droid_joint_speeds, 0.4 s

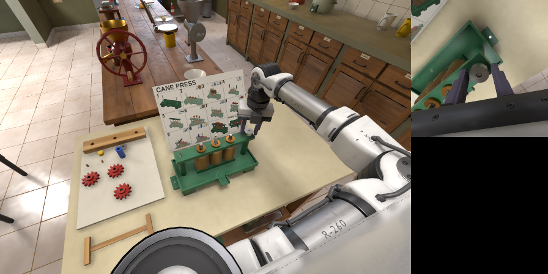R joints 95 98 -90 100 -81 89 33, 607 -353 191, -1 3 -100, -46 -89 -2, 39. Torso joints 670. Base. Head -22 49. Camera 243 -29 679, 61 -25 -75, -37 -93 0

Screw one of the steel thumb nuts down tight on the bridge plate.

[0.00, -0.08, 0.06, 0.00, -0.06, 0.07, -1.97, 0.64, 0.000, 0.000, 0.000, 0.000, 0.00, 0.00]
